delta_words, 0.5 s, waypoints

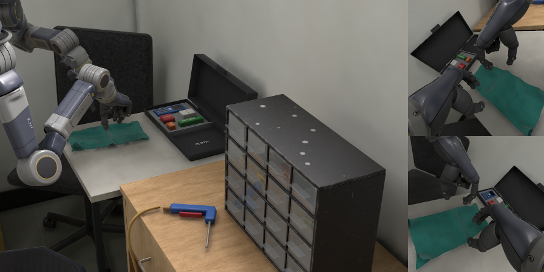R -287 940 1828, -13 99 8, 52 0 86, 40, tips 15 20 125, 23 74 126, 6 74 126, -10 40 66, -21 39 59. L -330 940 1927, -1 99 -15, -100 0 8, 40, tips 15 -19 124, 24 -74 126, 6 -74 125, -10 -40 66, -22 -39 60. Base. Camera 996, 0 48 88, 100 0 0

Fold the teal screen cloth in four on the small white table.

R left 14 down 50 away 12 cw 8 open 1t500500500i500500500m500500500r500500500l500500500 L right 4 down 50 near 21 cw 4t500500501i500500500m500500501r500500500l500500500 B500500500
